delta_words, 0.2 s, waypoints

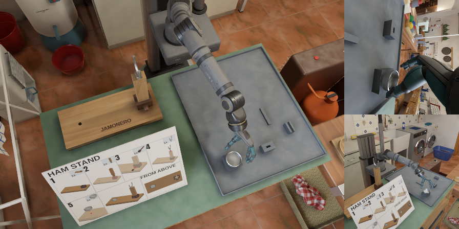R 259 1013 268, -29 82 -49, 86 0 -51, 74, tips 13 -3 105, 17 81 107, 4 85 105. Base. Camera 1087, 1 92 39, 100 -1 0

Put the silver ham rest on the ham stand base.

R left 7 down 18 near 11 tipaway 0 close 3t500503501i501501500m500498500 B500500500
